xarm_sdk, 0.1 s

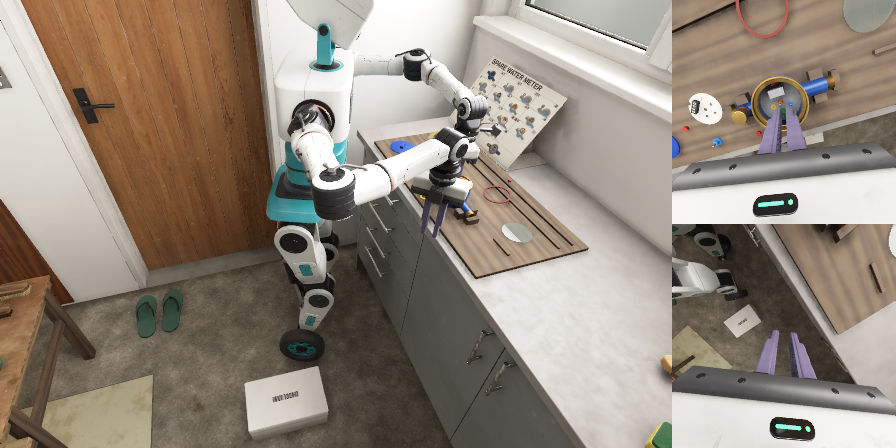R 379 -357 1023, 0 0 -100, 92 -38 0, 20. L 478 -103 992, -1 0 -100, 20 -98 0, 9. Base. Camera 179 -1122 1719, -5 74 -67, 100 8 2
right.set_servo_cartesian([379.3, -357.2, 1022.8, 179.8, -0.1, 67.5])
right.set_gripper_position(133)
left.set_servo_cartesian([478.0, -102.7, 992.5, -179.8, 0.4, 11.7])
left.set_gripper_position(59)
base.move(0.0, 0.0, 0.0)

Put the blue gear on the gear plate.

right.set_servo_cartesian([379.1, -357.1, 1022.8, 179.8, -0.1, 67.5])
left.set_servo_cartesian([478.0, -102.7, 1000.5, -179.8, 0.4, 11.7])
left.set_gripper_position(63)
